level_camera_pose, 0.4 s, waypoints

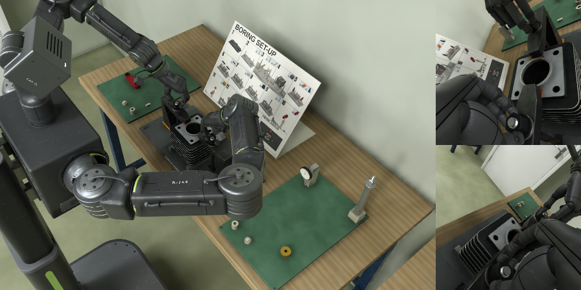R -15 994 877, 1 100 0, -77 0 64, 19, tips 13 21 105, 20 52 106, 6 53 106, -9 34 55, -18 33 50. L -130 994 1030, -1 100 1, -97 -1 24, 14, tips 12 -26 104, 19 -55 105, 4 -51 105, -9 -36 47, -18 -35 43. Base. Camera 1162, 0 76 65, 100 0 0
R496749469501600500423500564019t500500500i500500500m500500500r500500500l500500500 L468749508499600501403499524014t500500500i500500500m500500500r500500500l500500500 B500500500

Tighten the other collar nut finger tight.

R496748470501600500472500596001t502521493i499492497m499490496r500500497l501500498 L467748507499600501403498524000t500481493i498516494m500506497r500501500l501501501
